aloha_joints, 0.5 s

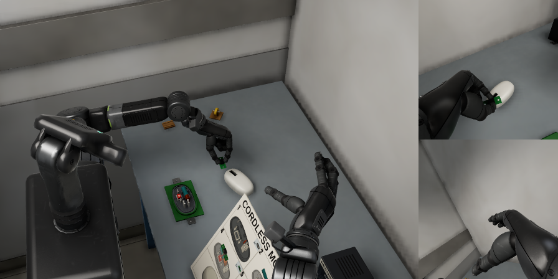R joints 64 42 -32 118 -100 38 -112, 439 -34 507, -5 98 -20, 90 14 42, 96, tips 15 -12 123, 21 106 124, 4 106 125, -13 107 122, -28 104 102. L joints -11 61 15 109 74 -57 17, 415 402 93, 4 -37 -93, -100 -5 -2, 2, tips 16 -33 124, 16 -57 125, 7 -44 70, -10 -41 62, -21 -39 56. Torso joints 305. Base. Camera 114 -647 1300, 17 68 -72, 97 -24 0
[-0.199, 1.067, 0.261, 1.897, 1.289, -0.991, 0.301, 0.02, 0.016, -0.033, 0.124, 0.016, -0.057, 0.125, 0.007, -0.044, 0.070, -0.010, -0.041, 0.062, -0.021, -0.039, 0.056, 1.119, 0.728, -0.550, 2.062, -1.741, 0.669, -1.950, 1.00, 0.015, -0.012, 0.123, 0.021, 0.106, 0.124, 0.004, 0.106, 0.125, -0.013, 0.107, 0.122, -0.028, 0.104, 0.102, 0.305, 0.000, 0.000, 0.000]

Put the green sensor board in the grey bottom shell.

[-0.673, 0.794, 0.640, 2.272, 1.148, -1.033, 0.368, 0.00, 0.015, -0.036, 0.123, 0.016, -0.054, 0.125, 0.006, -0.044, 0.070, -0.010, -0.041, 0.062, -0.021, -0.039, 0.057, 1.120, 0.729, -0.550, 2.062, -1.742, 0.670, -1.948, 1.00, 0.015, -0.012, 0.123, 0.021, 0.106, 0.124, 0.004, 0.106, 0.125, -0.013, 0.107, 0.122, -0.028, 0.104, 0.102, 0.305, 0.000, 0.000, 0.000]
